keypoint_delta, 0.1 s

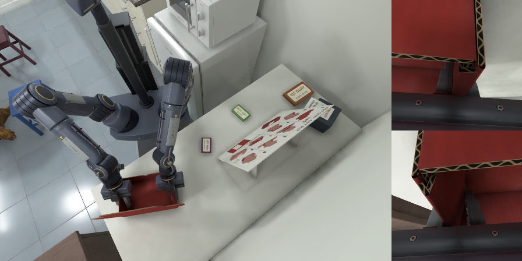R -363 888 54, 9 82 -57, 99 0 14, 22. L -147 897 89, 9 82 -56, 99 0 16, 9. Base. Camera 920, -6 91 41, 100 6 0

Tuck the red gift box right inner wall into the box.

R497501499506499501487500498 L500507500496496495505497497 B500500500
